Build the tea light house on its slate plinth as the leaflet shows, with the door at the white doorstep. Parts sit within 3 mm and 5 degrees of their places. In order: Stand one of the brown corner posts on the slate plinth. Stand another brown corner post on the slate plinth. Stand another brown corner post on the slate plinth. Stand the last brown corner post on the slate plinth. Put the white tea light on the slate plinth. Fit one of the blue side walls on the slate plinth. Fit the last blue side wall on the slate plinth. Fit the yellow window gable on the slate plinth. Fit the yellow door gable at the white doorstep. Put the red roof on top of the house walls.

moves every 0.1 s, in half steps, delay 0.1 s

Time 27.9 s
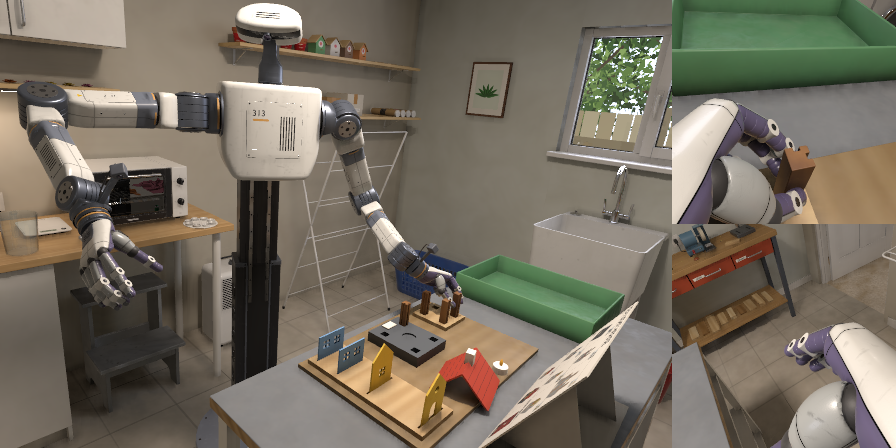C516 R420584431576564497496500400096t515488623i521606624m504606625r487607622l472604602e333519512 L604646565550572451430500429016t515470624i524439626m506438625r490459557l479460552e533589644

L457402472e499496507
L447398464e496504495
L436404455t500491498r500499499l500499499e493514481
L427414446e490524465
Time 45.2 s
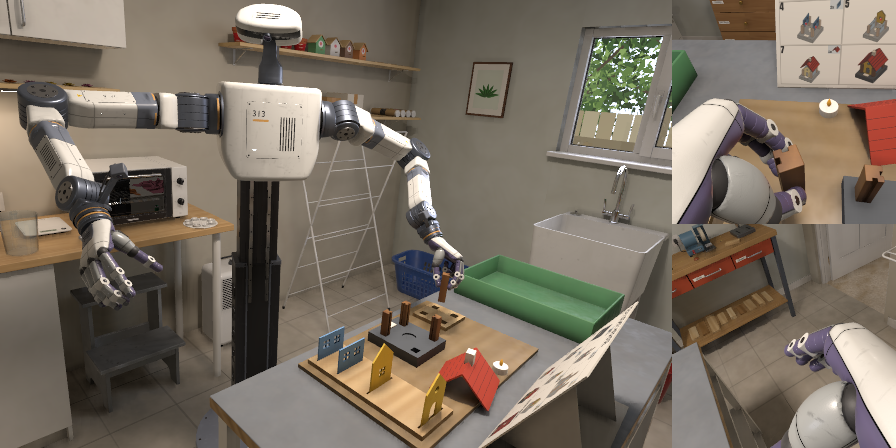C516 R420583431576564497496500400096t515488623i521606624m504606625r487607622l472604602e333519512 L586622540487587452403500526016t515469624i523438626m506438626r490458557l478458551e571551647

L464480449500456500500
L461488443500456500500e461614432
L460496440500458500500e454616414
L456500437500458500500e445614400
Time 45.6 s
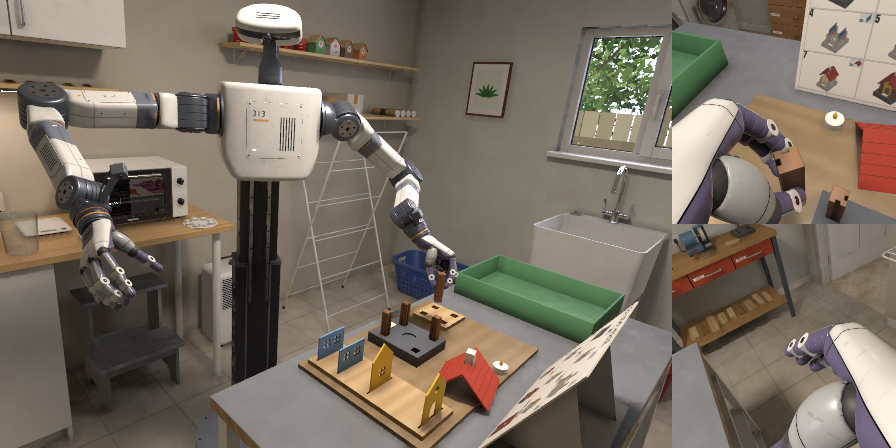C516 R420583431576565497496500400096t515488623i521606624m504606625r487607622l472604602e333519512 L579619530501587450400500498016t515469625i523438626m506438626r490458556l478458551e565572636

L457506439503458501500e438606395
L458510440503456501500e433592390
L462518445500456500500
L463528447500456500500
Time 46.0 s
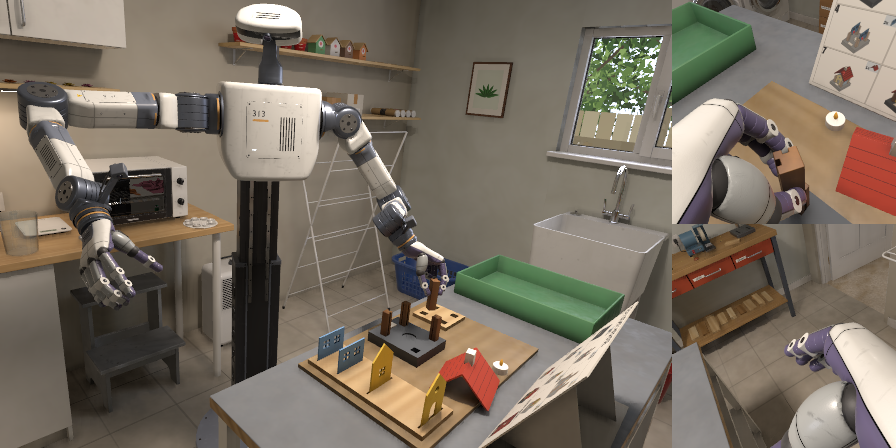C516 R420584431576564497496500400096t515488623i521606624m504606625r487607622l472604602e333519512 L572621519514587453405500470016t515469625i523438626m506438626r490458556l478458551e553589616

L465538450500456500500
L467546454500458500500
L470552457500458500500
L471554458500456500500
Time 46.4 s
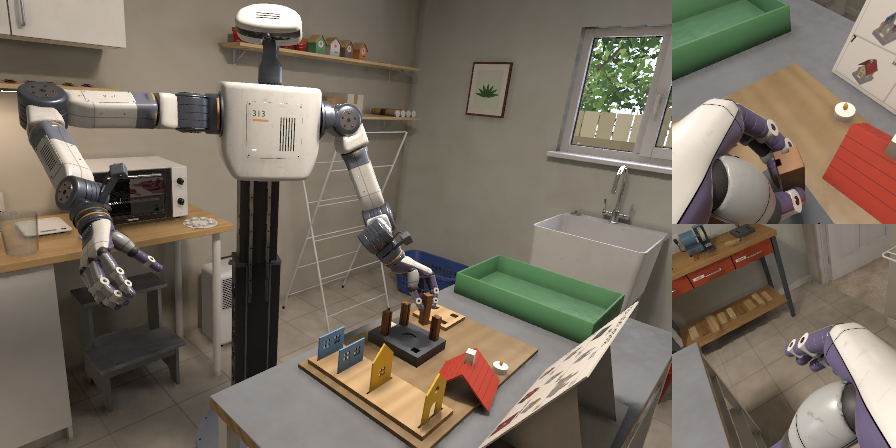C516 R420584431576565497496500400096t515488623i521606624m504606625r487607622l472604602e333519512 L567629510527587458416499445016t515469625i523438626m506438626r490458556l478458551e539598598

L475556463500462500500e446510420
L480558472502472499500
L489546486502484499500
L495526494500492500500
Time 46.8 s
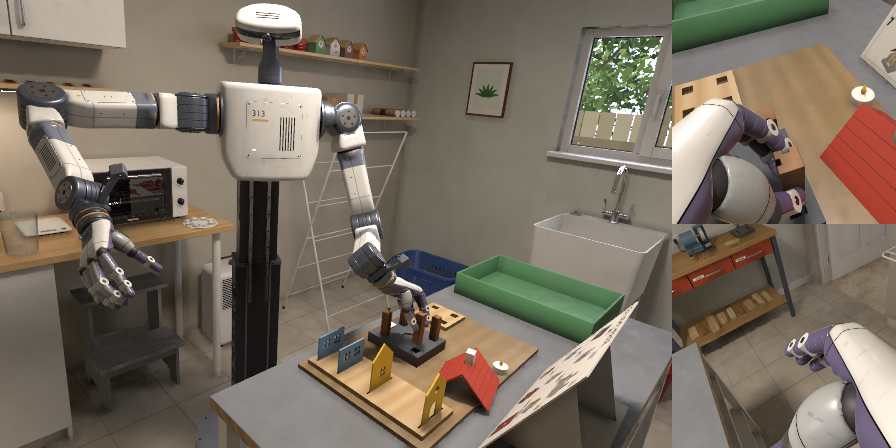C516 R420584431576564497496500400096t515488623i521606624m504606625r487607622l472604602e333519512 L563639505535587465429500430016t515469625i523438626m506438626r490458556l478458551e530599586

hold
hold
hold
hold
L500502500497502499500
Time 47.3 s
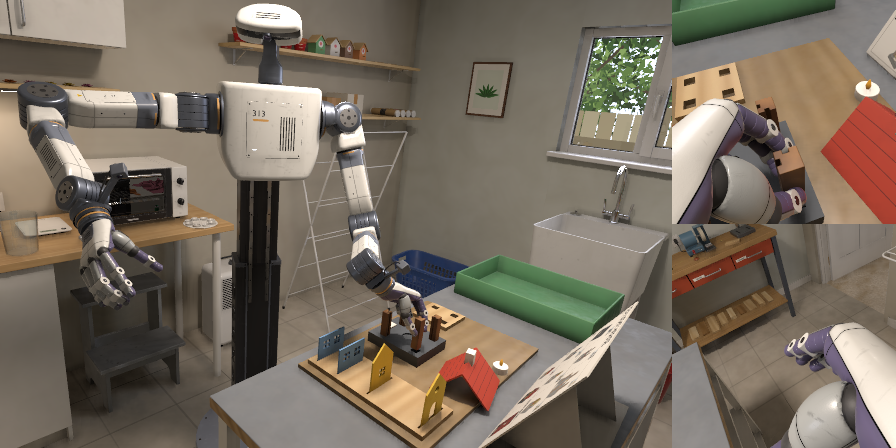C516 R420583431576564497496500400096t515488623i521606624m504606625r487607622l472604602e333519512 L563640505535587465430500429016t515469625i523438626m506438626r490458556l478458551e530599585

L501504502496502497500
L499508503
L499510503
L498512501
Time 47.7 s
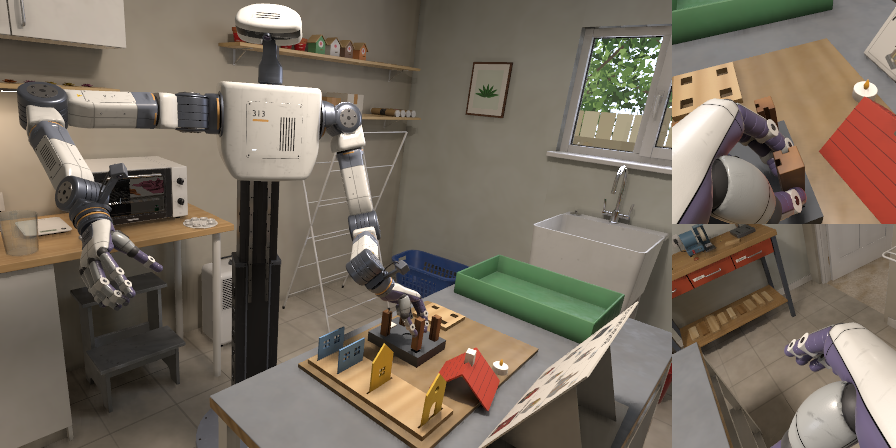C516 R420583431576564497496500400096t515488623i521606624m504606625r487607622l472604602e333519512 L563641505536586464429500429016t515469625i523438626m506438626r490458556l478458551e530599586

L500512500
L500512500
L500512500
L500512500
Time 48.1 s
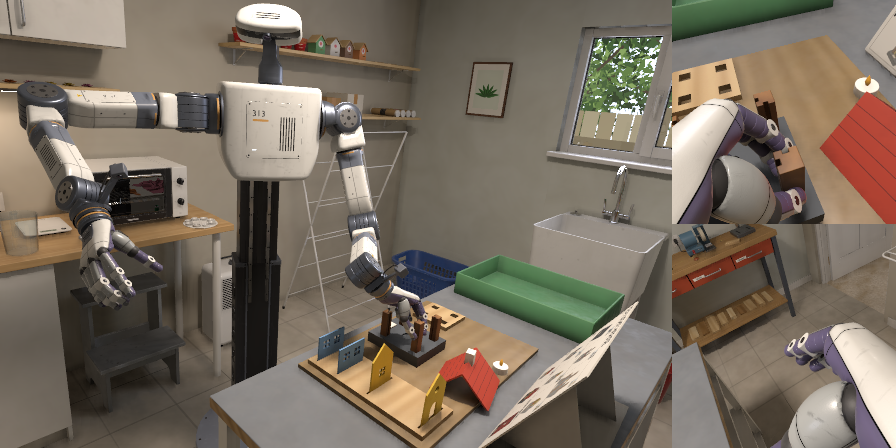C516 R420584431576564497496500400096t515488623i521606624m504606625r487607622l472604602e333519512 L563643505536586464429500429016t515469625i523438626m506438626r490458556l478458551e529600586

L500512500
L500512500
L500510500
L500508500
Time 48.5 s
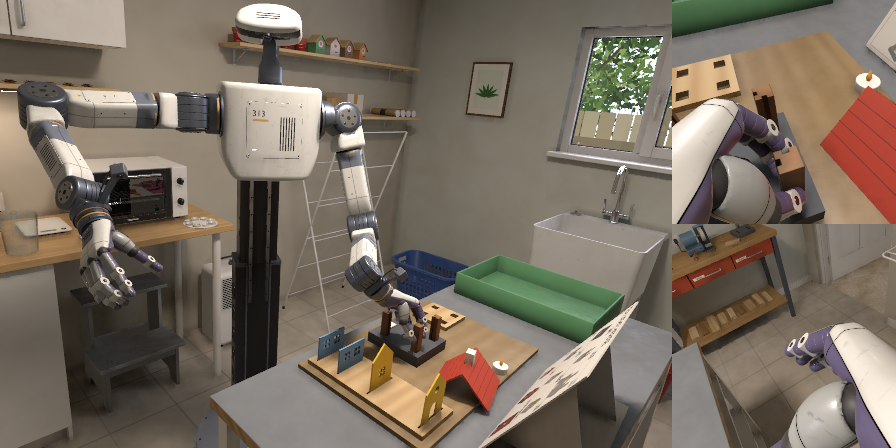C516 R420584431576564497496500400096t515488623i521606624m504606625r487607622l472604602e333519512 L563646505536586464429500429016t515469625i523438626m506438626r490458556l478458551e528600586

hold
hold
L500500500t501493498m500503499
L500494500t500498500i500501500m500501500
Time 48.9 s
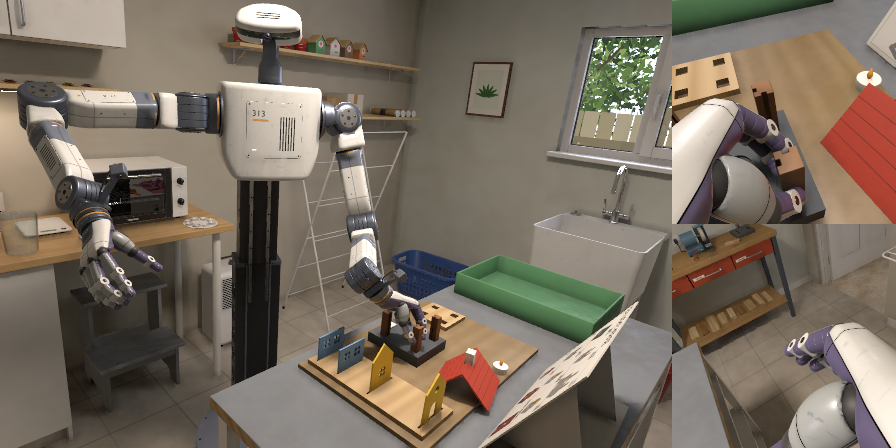C516 R420584431576564497496500400096t515488623i521606624m504606625r487607622l472604602e333519512 L563646505536586464429500429016t515469625i523438626m506438626r490458556l478458551e528600586

L497476504t500501500i500499500m500499500
L494452510t500503500i500497500m500497500
L492424511500502500500t500505500i500495500m500495500
L499408507503508501500t500507500i500492500m500492500r500500503l501502502e503502507
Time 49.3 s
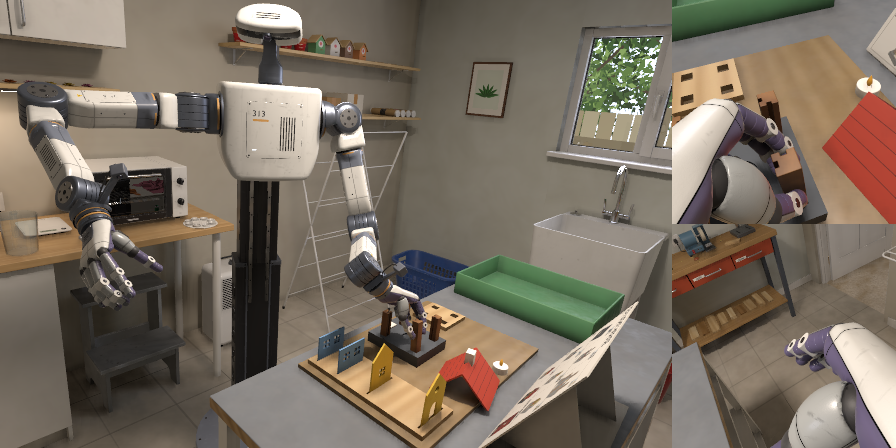C516 R420584431576564497496500400096t515488623i521606624m504606625r487607622l472604602e333519512 L562639506536586463429500430023t515473625i523435626m506435626r490458556l478458551e529600588

L526422499508518503500t500505500i500494500m500495500r500501504l500501503
L554450492516528506500r500502507l500502506
L576476488521536506500t500503499i500497499m500497499
L583490484521538506500r500501505l500500503
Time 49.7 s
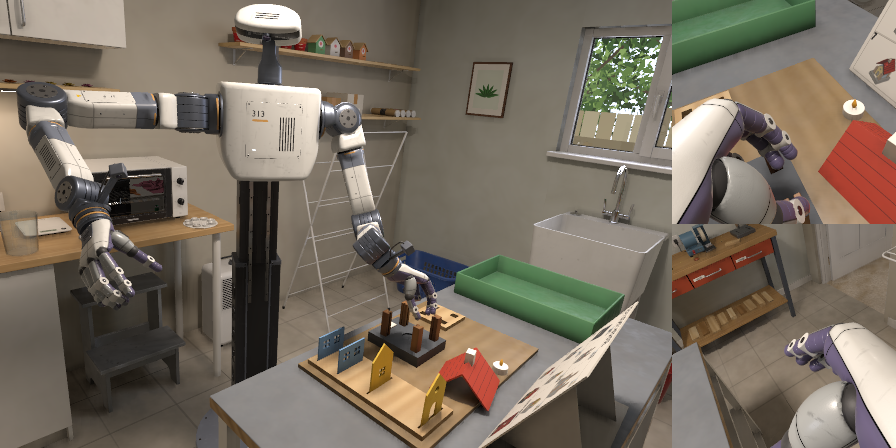C516 R420584431576564497496500400096t515488623i521606624m504606625r487607622l472604602e333519512 L569628505528590466419503442034t515478625i523429626m506429625r490460563l478461557e536598589

L582498487521540506500i500498500r500500502l501500502
L582498485520540504500t500504500i500496500m500496500r500500502
L582498485520540504500e568464507
L582498485521538506500l500500501
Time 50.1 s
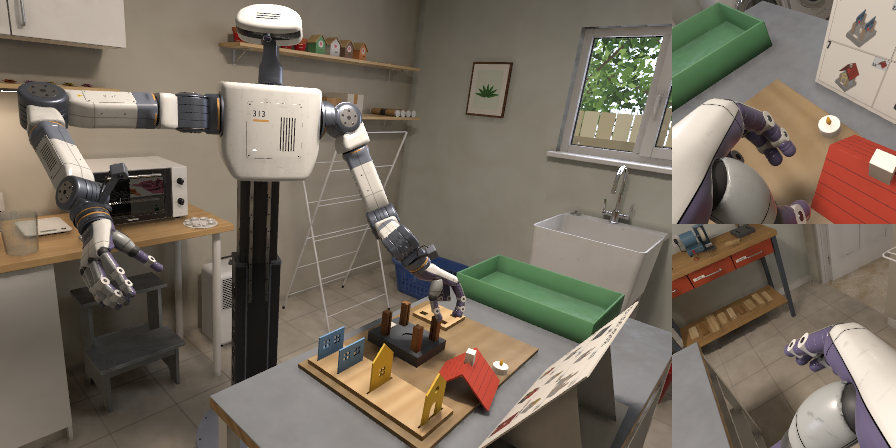C516 R420583431576564497496500400096t515488623i521606624m504606625r487607622l472604602e333519512 L584628503517595472407506465042t514482624i523424625m506424625r490460566l479461559e548593590

L582498485521538506500
L580500486519538506500t501505500i500495500m500495500
L582502485518540505500
L580504486519540506500
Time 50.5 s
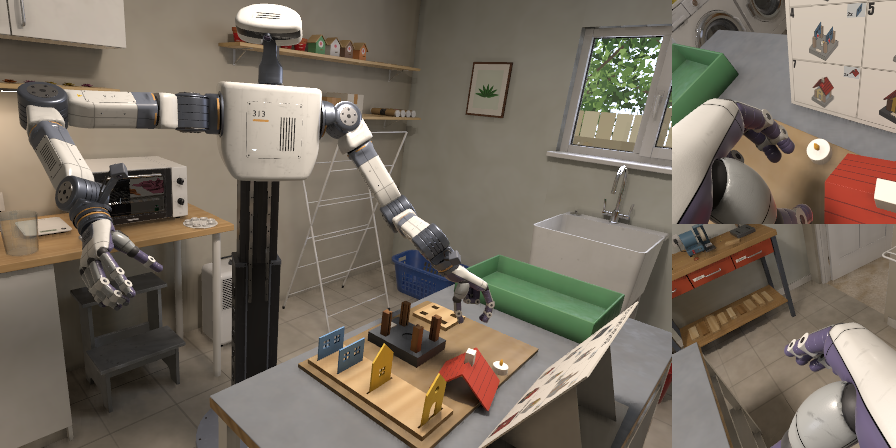C516 R420584431576564497496500400096t515488623i521606624m504606625r487607622l472604602e333519512 L599628501507598482401505490051t515486624i523420625m507420625r490460566l478461560e558586590

L579514484520540504500
L574530484520538504500t500501500
L566560486519536502500
L556584488517532503500
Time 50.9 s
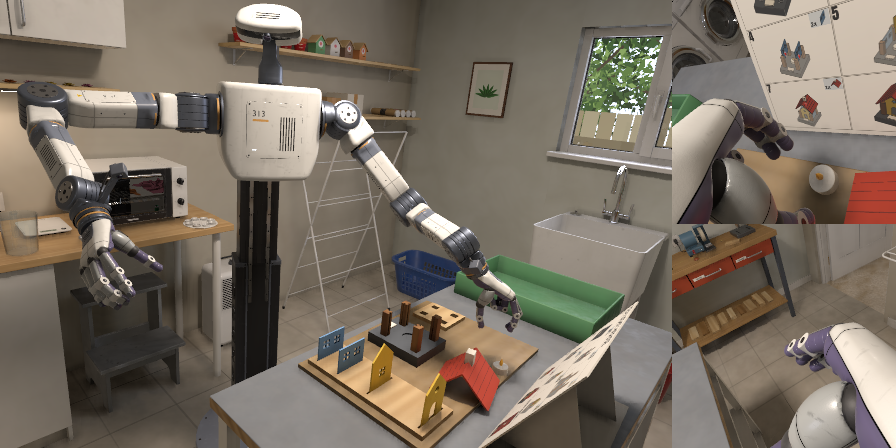C516 R420583431576564497496500400096t515488623i521606624m504606625r487607622l472604602e333519512 L613633498501600494401502515054t515488624i523419625m507419625r490460566l478461560e564579585

L534592492512524501500
L516582497506514499500
L502554499
hold
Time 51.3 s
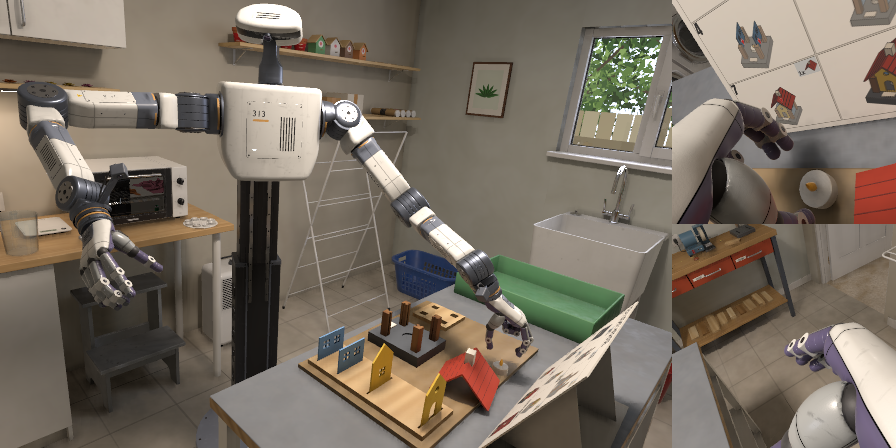C516 R420584431576565497496500400096t515488623i521606624m504606625r487607622l472604602e333519512 L618648498500600500404500527054t515488624i523419625m507419625r490460566l478461560e562579579

L499504498500500500500
hold
hold
L498500501
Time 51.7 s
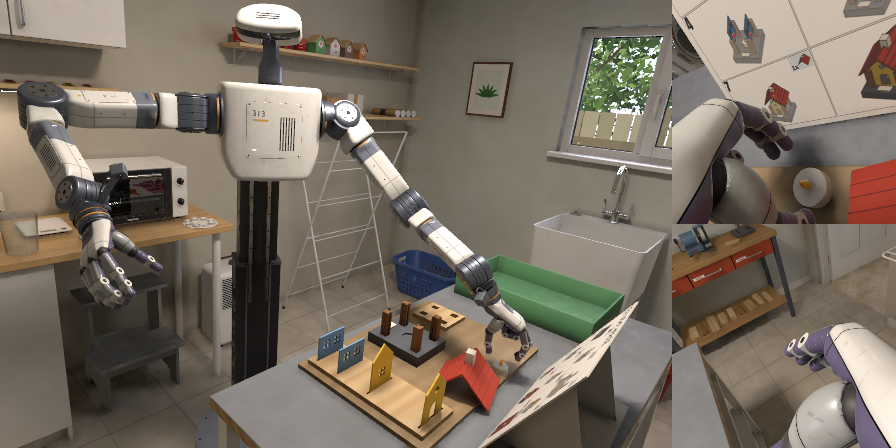C516 R420584431576564497496500400096t515488623i521606624m504606625r487607622l472604602e333519512 L618649497500600500404500527054t515488624i523419625m507419625r490460566l478461560e562579578

hold
hold
hold
L500522500
L500542500t500499500
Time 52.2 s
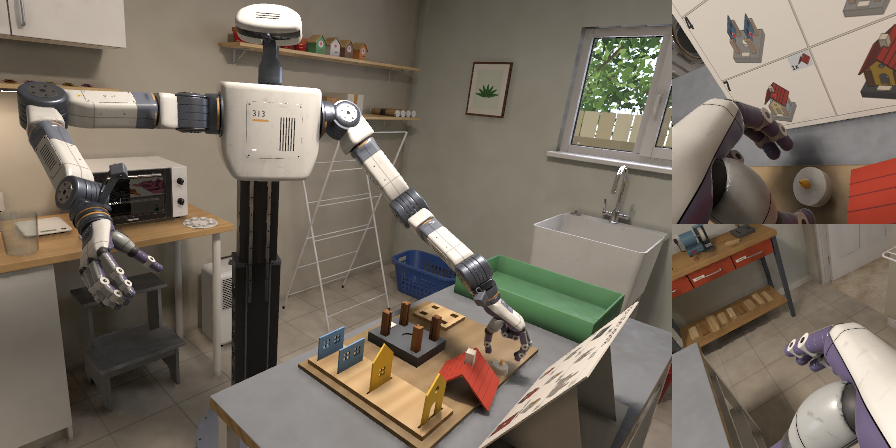C516 R420583431576564497496500400096t515488623i521606624m504606625r487607622l472604602e333519512 L618649498500600500404500527054t515488624i523419625m507419625r490460566l478461560e562579578

L499552498t500494500i500502500m500502500r500500499l501500499
L501544497t500497500i500503500m500503500r500499500l501500500
L499528498499502498500t500496500m500502500r500500499
Lt500501500i500500501m500500501r500500501
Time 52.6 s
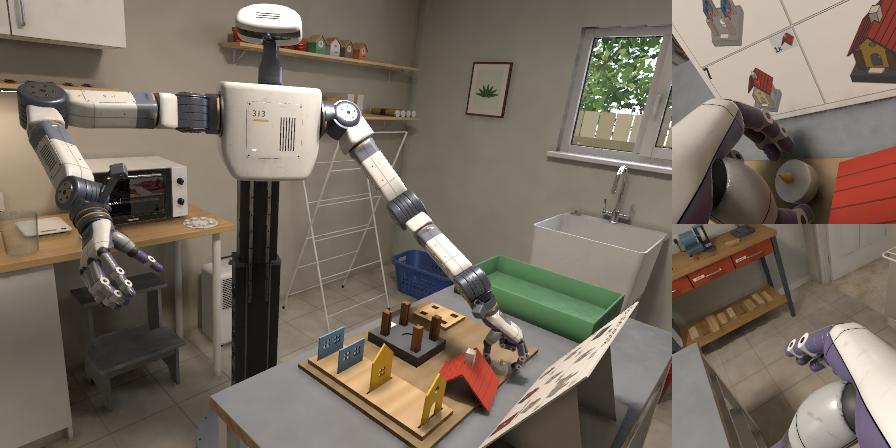C516 R420584431576564497496500400096t515488623i521606624m504606625r487607622l472604602e333519512 L618658497500600500404500527047t515484624i523421625m506421625r490460566l479461559e559580574

Lt500496500i500502500m500502500r500500499
Li500505500m500505500r500500501
Lt500496500i500505500m500506500r501500500
Lt500496500i500505500m500505500r500500501
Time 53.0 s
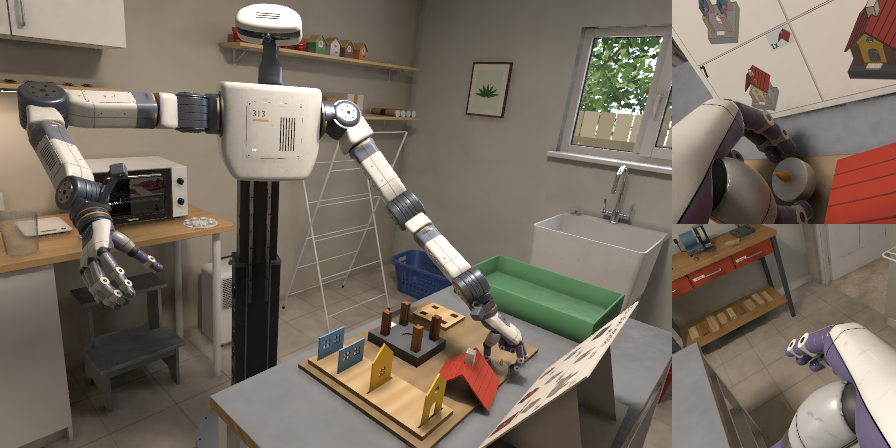C516 R420583431576564497496500400096t515488623i521606624m504606625r487607622l472604602e333519512 L618658498500600500404500528040t515480624i523425625m506426625r490460566l479461560e559580574

Li500505500m500505500r500500499
Lt500496500i500505500m500505500r499500500
Lt499496500i500505500m500505500
Lt499501500i500503500m500500499
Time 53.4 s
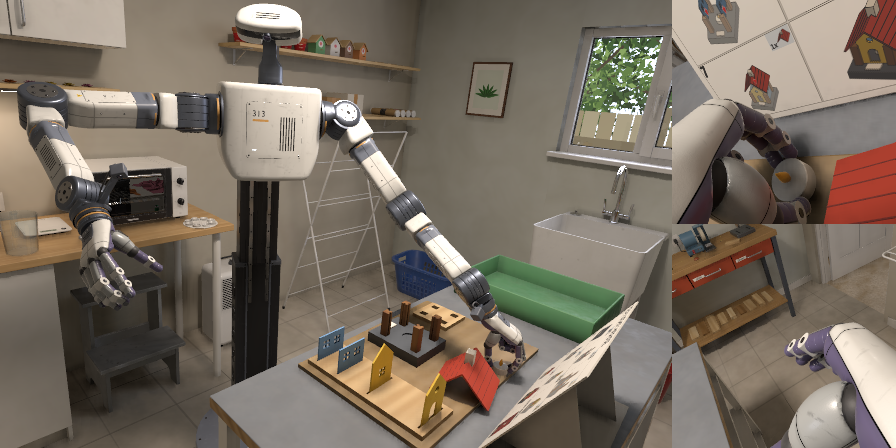C516 R420584431576564497496500400096t515488623i521606624m504606625r487607622l472604602e333519512 L618658497500600500404500528032t515478625i524431626m506430626r490460566l479461560e559580574

Lt500496499m500502499r500500499
Lt501490498i500503499m500504499r500500497l500500497
Lm500504499
Li499504499m500505499r500500497
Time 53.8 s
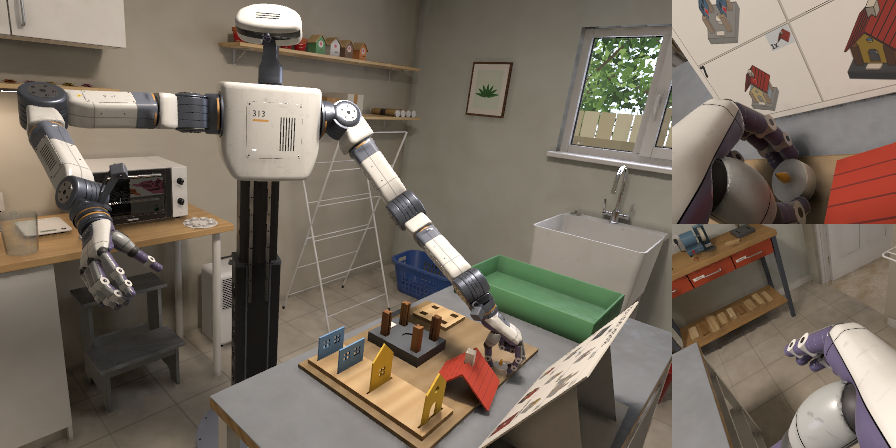C516 R420584431576564497496500400096t515488623i521606624m504606625r487607622l472604602e333519512 L618658497500600500404500528031t515477624i524431625m507431625r490460564l479461557e559580574

Lr500500497l501499498
L498488501i499505499l501499498
L496466502r500500497l501499498e518496524
L486440507500506500500t501491498l500500498
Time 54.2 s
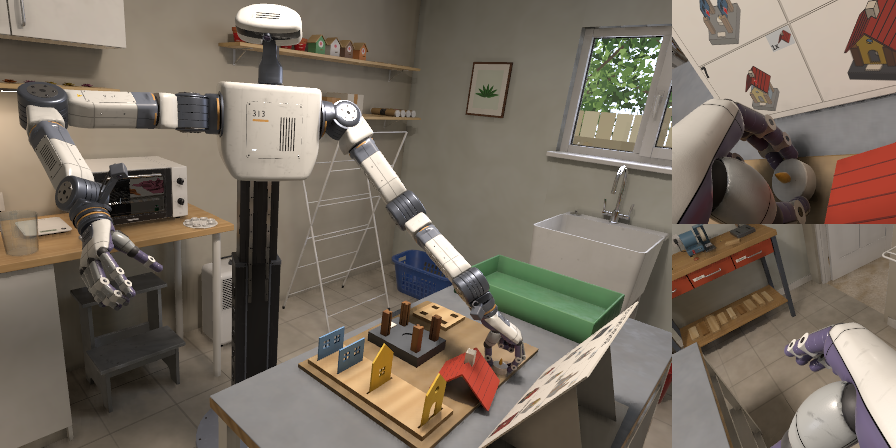C516 R420584431576564497496500400096t515488623i521606624m504606625r487607622l472604602e333519512 L617656498500600500404500528031t515477624i523431625m507431626r490460561l479460555e560580576

L468416516500514500500i500504499r500499497l500500498
L448406525501520502500
L438402528500524500500r500499498l500499498
L428412530500526500500
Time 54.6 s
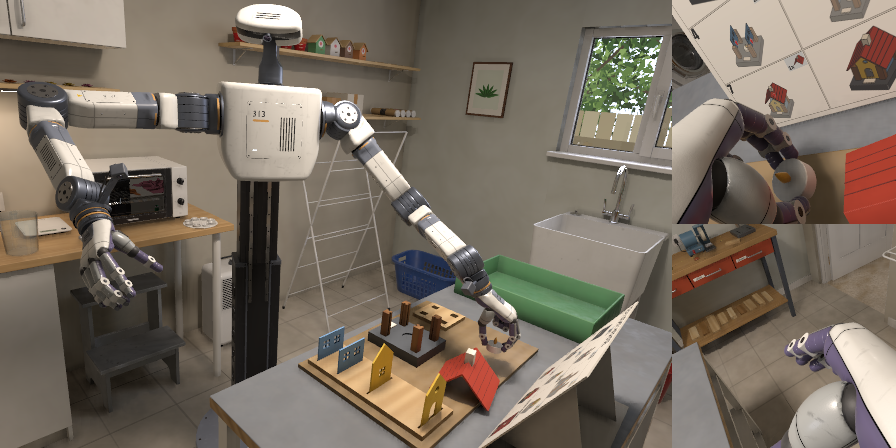C516 R420583431576564497496500400096t515488623i521606624m504606625r487607622l472604602e333519512 L610639501501600500407501538031t515477624i524431625m507431626r490459558l478459552e566579591

L415428535501526502500
L404452540501526502500r500499499l500499499
L396474546501526502500e512486570
L392490548501526502500
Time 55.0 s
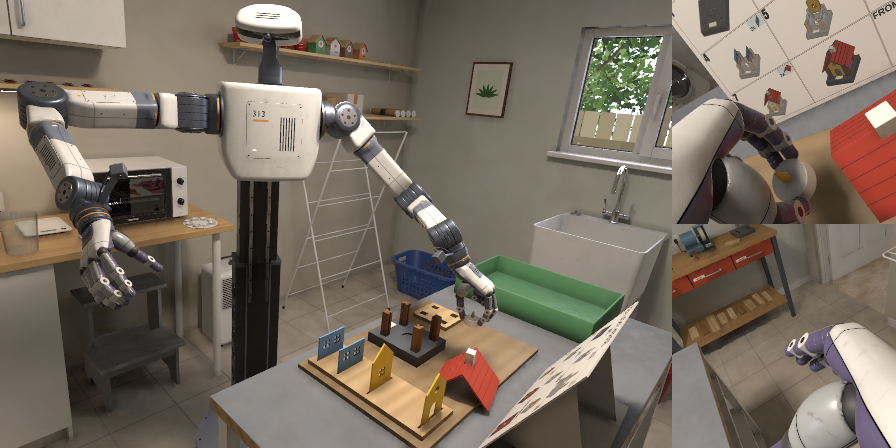C516 R420584431576564497496500400096t515488623i521606624m504606625r487607622l472604602e333519512 L592629508501600500415501553031t515477624i524431625m507431626r490458557l478458551e569577605

L390496549501524502500m499505498r500499499
L391500546501524502500
L391502546501522502500
L404518540501520502500
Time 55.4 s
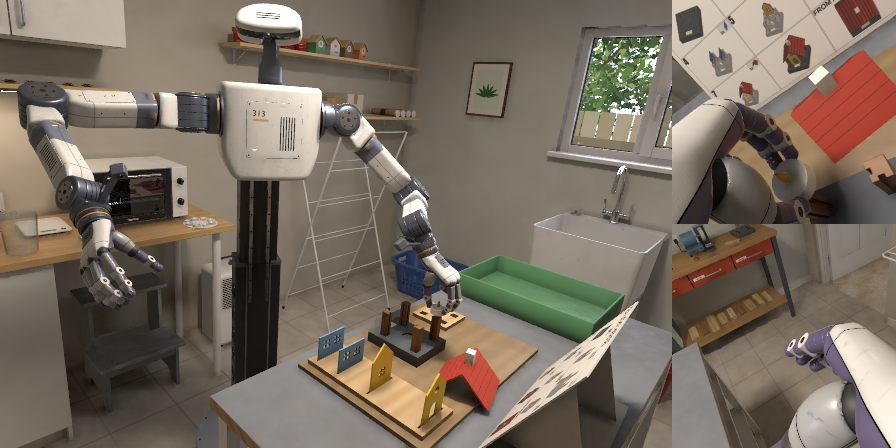C516 R420584431576564497496500400096t515488623i521606624m504606625r487607622l472604602e333519512 L572628517501600500424501565031t515477624i524431625m506431625r490458556l478458551e568576615

L426542531500516500500
L458566518500510500500
L482578509e478520506
L496578502
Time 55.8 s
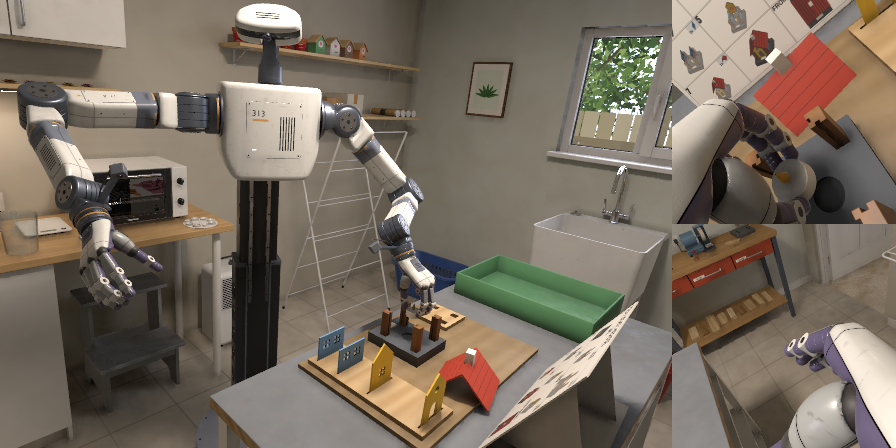C516 R420583431576564497496500400096t515488623i521606624m504606625r487607622l472604602e333519512 L562638521501600500429500571031t515477624i524431625m506431625r490458556l478458551e564580619

L502568499
L500548500
L498526501
hold
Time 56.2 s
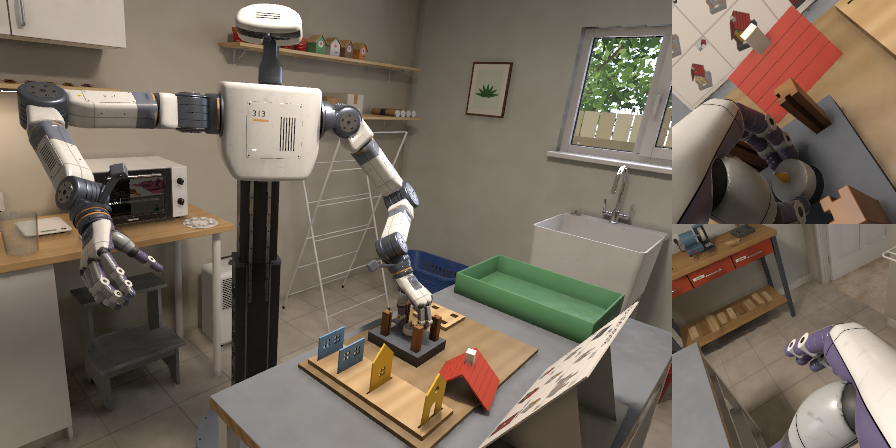C516 R420584431576564497496500400096t515488623i521606624m504606625r487607622l472604602e333519512 L562648521500600500429500571031t515477624i524431625m506431625r490458556l478458551e561582619

L500500500
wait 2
L502502499
L501504497499500503500
L499506498
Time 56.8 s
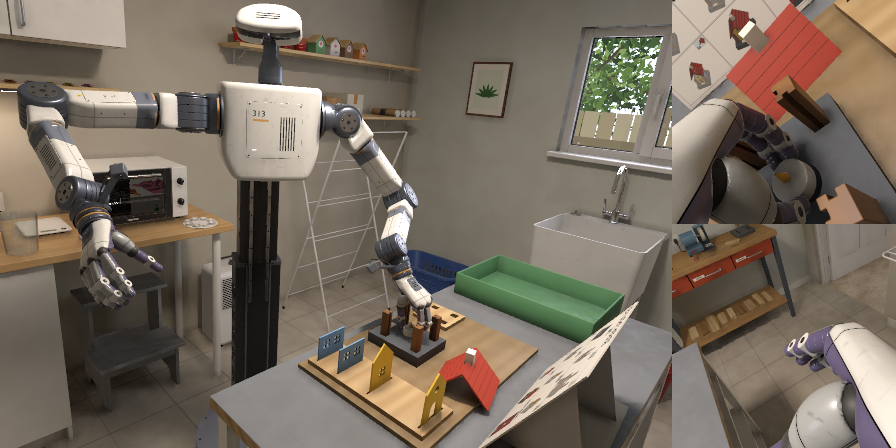C516 R420584431576564497496500400096t515488623i521606624m504606625r487607622l472604602e333519512 L562649521500600500429500571031t515477624i524431625m506431625r490458556l478458551e561583619

L499508498
L500512500
L501512502
L501512502
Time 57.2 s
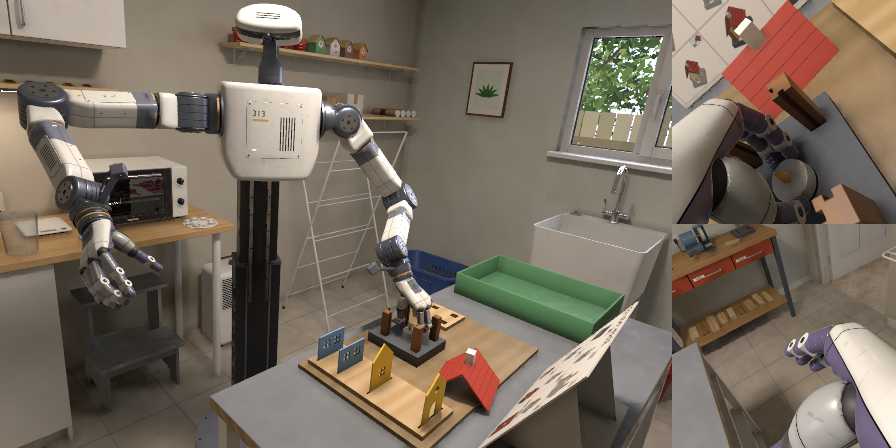C516 R420584431576564497496500400096t515488623i521606624m504606625r487607622l472604602e333519512 L562651521499600499429500571031t515477624i524431625m506431625r490458556l478458551e560583619

L500510500
hold
hold
L500502500
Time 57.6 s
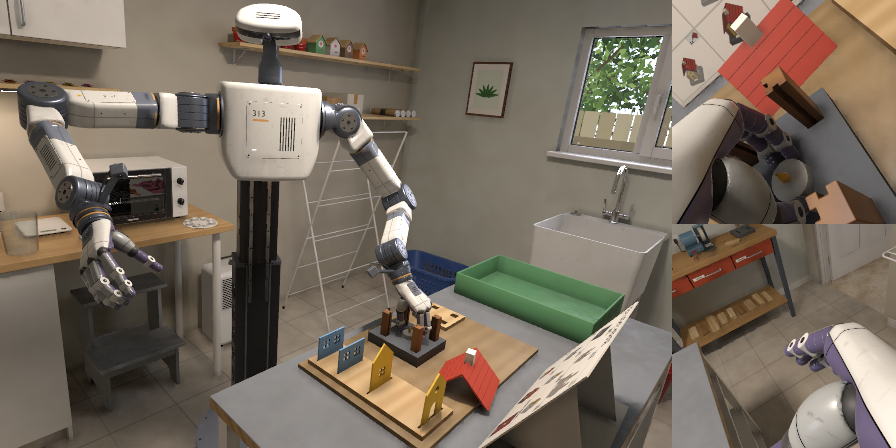C516 R420584431576564497496500400096t515488623i521606624m504606625r487607622l472604602e333519512 L562652521499600499429500571031t516477624i524432625m506432625r490458556l478458551e560584619

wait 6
Lt500496499i499502499m500502499
L501496502t500501500i500501500m500501500
L501478502t500502500i500498500m500498500
L501456502t500504500i500496500m500496500
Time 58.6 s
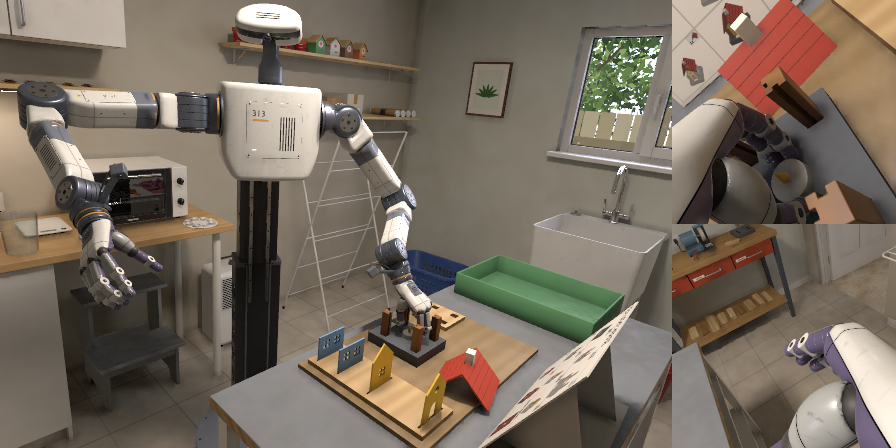C516 R420584431576564497496500400096t515488623i521606624m504606625r487607622l472604602e333519512 L562652521499600500429500571033t515479624i524431625m506431625r490458556l478458551e560583619

L500428500t500506500i500491500m500492500r500501502l500501501
L496410497496500502500t500504500i500493500r500503503l501502505e533470504
L481408483492500506500r500502506l500501503
L457424465488500512500r500501504l501502505
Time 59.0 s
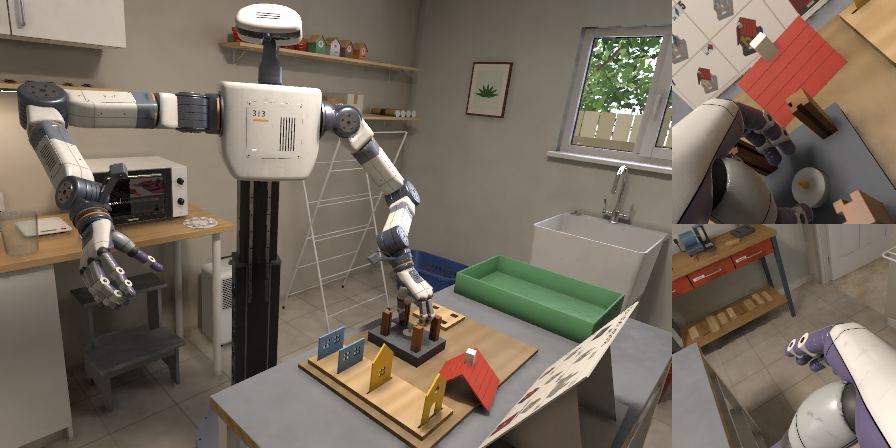C516 R420584431576564497496500400096t515488623i521606624m504606625r487607622l472604602e333519512 L562638521499600498429501570046t515484624i524423625m506423625r490460559l478460554e565579620

L432454446483500519500
L419480435480500523500t500495500i500505500m501505500r500500505l501501504
L411496430478500524500
L408500429476500523500t500499500i500500501m501500500
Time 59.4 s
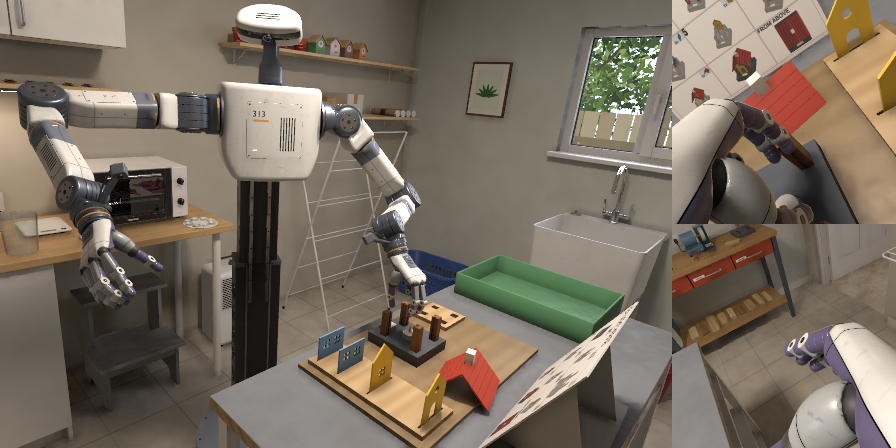C516 R420584431576564497496500400096t515488623i521606624m504606625r487607622l472604602e333519512 L549630510487598487429500570041t515482624i524425625m506426625r490460564l479461558e559585614

L409502431476500523500t500495500i500501500m500502500r500499500e447542464
L409504431476500523500t500498500i500502500m500501500r500499500e446538462
L414508433477500522500t500497500i500504500m499503500
L418518437479500521500t500501500i500501500m499500500
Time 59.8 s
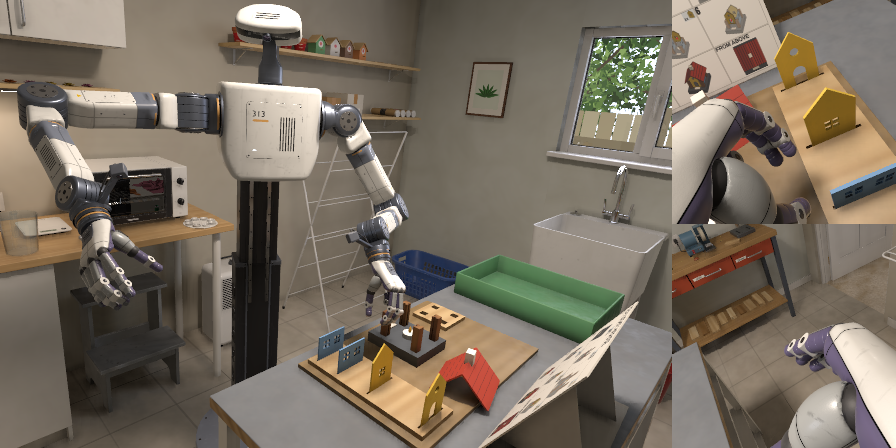C516 R420583431576564497496500400096t515488623i521606624m504606625r487607622l472604602e333519512 L531630496473592472429500570035t515478624i524427626m507428625r490460566l479461559e549593607

L443534456485500516500
L466546476491500509500m500499500
L488538494
L497518499
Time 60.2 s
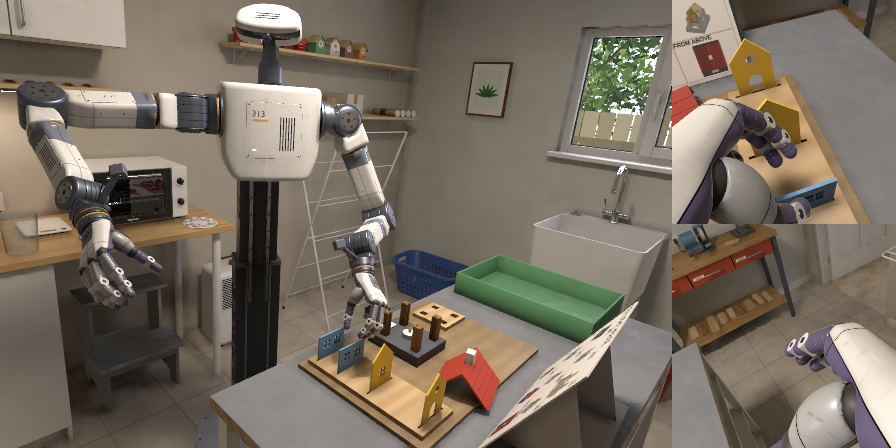C516 R420584431576564497496500400096t515488623i521606624m504606625r487607622l472604602e333519512 L521637489465587465429500570036t515479624i524428626m506427625r490459566l479461559e541597604

hold
hold
L500500500
hold
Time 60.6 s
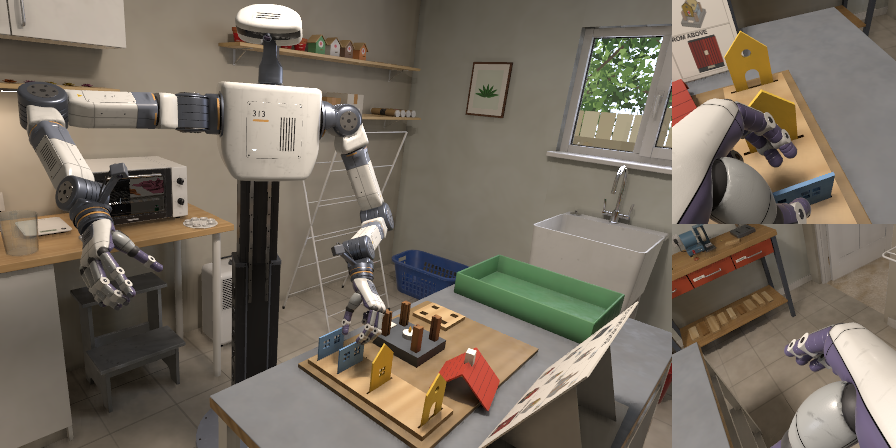C516 R420584431576564497496500400096t515488623i521606624m504606625r487607622l472604602e333519512 L521638488465587464429500570036t515479624i524428626m506427625r490459566l479461559e541597604

L500504500
L500518500
L500532500t500494500i500506500m500506500
L500540500t500499500i500501500m500501500
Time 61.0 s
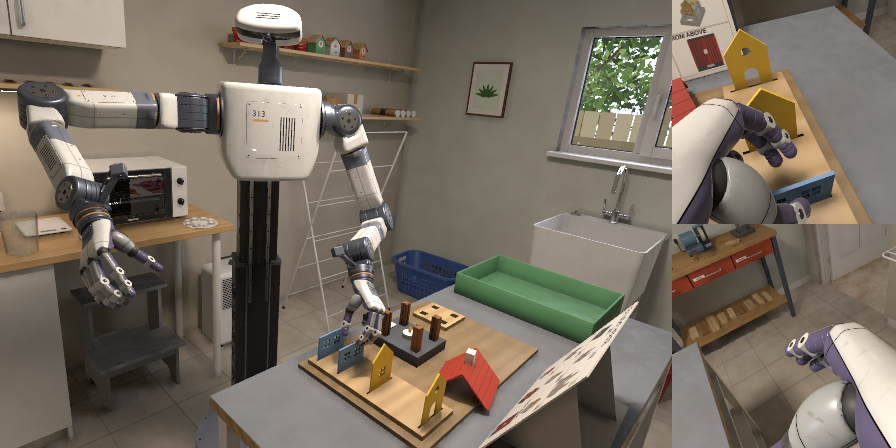C516 R420583431576564497496500400096t515488623i521606624m504606625r487607622l472604602e333519512 L521640488465587464429500571033t515478624i524429626m506429625r490459566l479461559e540597604

L500536500t500497500i500502500m500501500r500500499l500500499
L500522500t500496500i500506500m500505500r500501500l500500501
L500508500i500506500m500505500l500500501
Lt500496500i500506500m500505500r500500501
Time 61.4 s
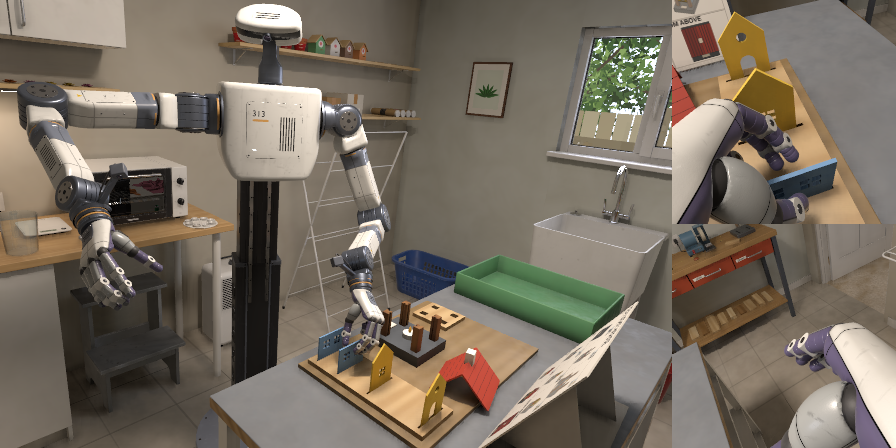C516 R420584431576564497496500400096t515488623i521606624m504606625r487607622l472604602e333519512 L521645488465587464429500571023t516473624i524435626m506434625r490460566l479461560e539598604

Lt499496500i500506500m500505500
Lt499496500i500506500m500505500
Lt500496500i500506500m500505500
Lt500496500i500506500m500505500
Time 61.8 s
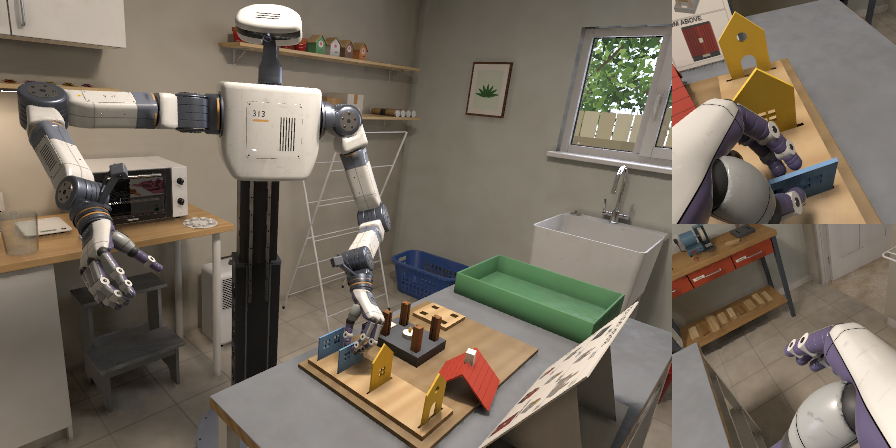C516 R420584431576564497496500400096t515488623i521606624m504606625r487607622l472604602e333519512 L521645488465587464429500570012t515468624i524442626m506440625r490460566l479461560e539598604

Lt500496500i500507500m500505500
Lt500496500m500505500
Lt500496500m500505500
Lt500499500i499503499
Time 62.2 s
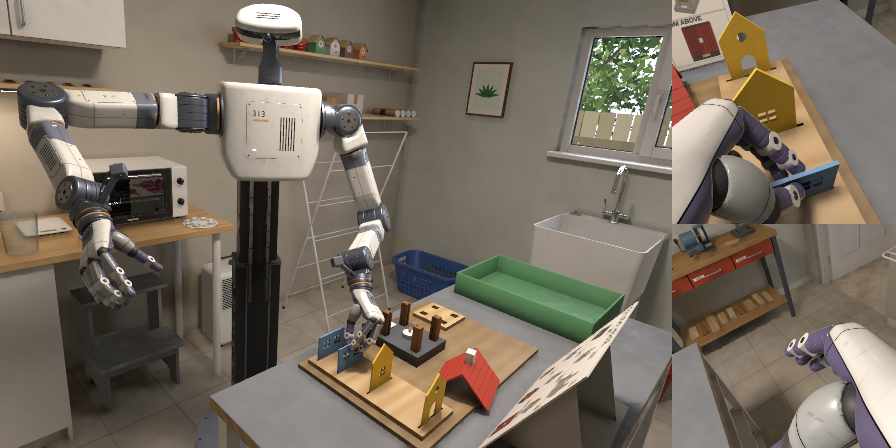C516 R420584431576564497496500400096t515488623i521606624m504606625r487607622l472604602e333519512 L521645488465587464429500570002t515464625i524448626m506446626r490460566l479461560e539598604

Lt500497499i499505498m500500499r500500498l500500499
Ll500500498
Lt501495499i499504499m500501500r500500497l500500497
Lm500501500
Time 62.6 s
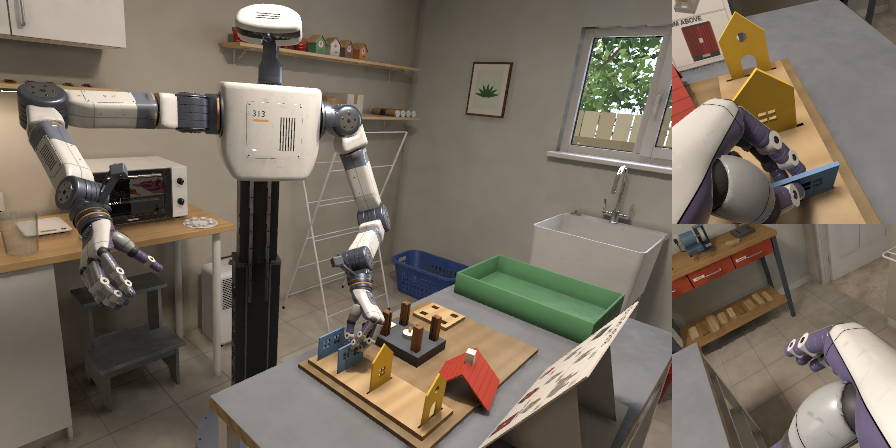C516 R420584431576564497496500400096t515488623i521606624m504606625r487607622l472604602e333519512 L521645488465587464429500570002t515464625i525449626m506447625r491460564l479461558e539598604

hold
hold
L500478500
L501452502500498500500e517492498
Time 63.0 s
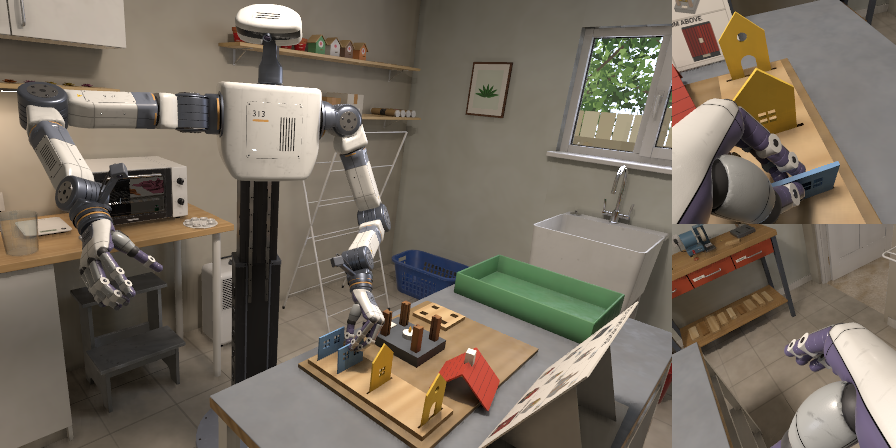C516 R420584431576564497496500400096t515488623i521606624m504606625r487607622l472604602e333519512 L521644489465587465429500570001t515465625i524449626m506447625r491460563l479461557e539598604

L507428505500492500500
L513424514500482500500
L522430523500470500500
L526438527500462500500
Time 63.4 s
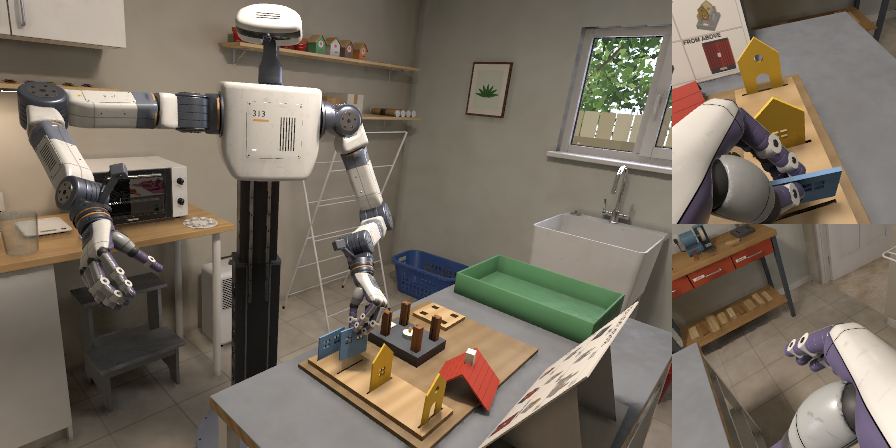C516 R420584431576564497496500400096t515488623i521606624m504606625r487607622l472604602e333519512 L524631491469587461422500563001t515464625i524450626m506447625r491460563l479461557e539598606

L530446530500458500500
L532450529500456500500e465512506
L535454532500456500500
L536460534500456500500
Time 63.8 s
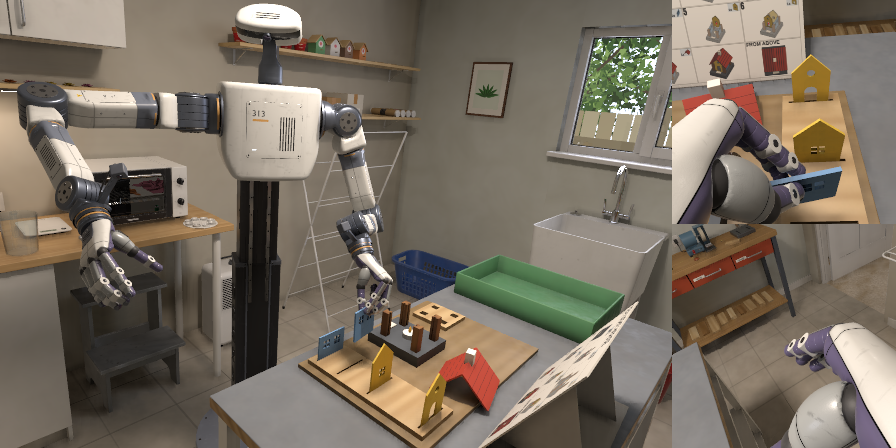C516 R420584431576564497496500400096t515488623i521606624m504606625r487607622l472604602e333519512 L530621496480586454408500539001t515464625i524450626m506447625r491460563l479461557e533600608

L539468534502456499500
L540474536502456499500
L543482539502454499500
L544490541500456500500e474506501
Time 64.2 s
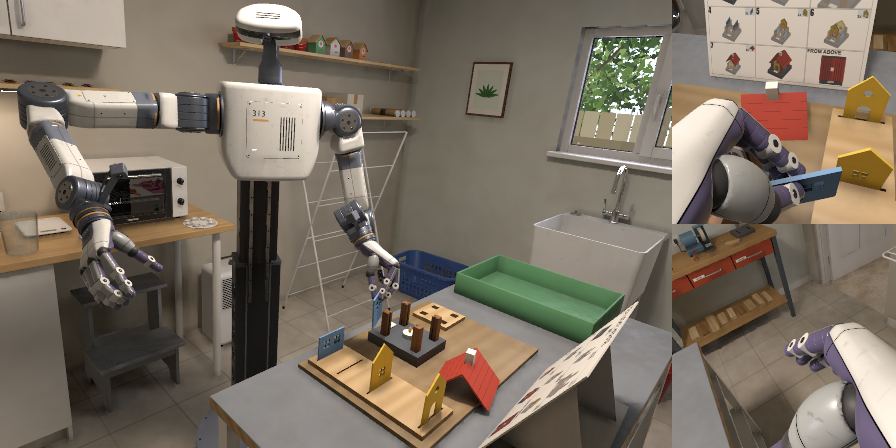C516 R420584431576564497496500400096t515488623i521606624m504606625r487607622l472604602e333519512 L538616503494587450401500512001t515464625i524450626m506447625r491460563l479461557e526602608

L550494543500456500500e479504502
L550498543500456500500m500502499r499499499e481504502
L552500544500454500500
L550502544502456499500
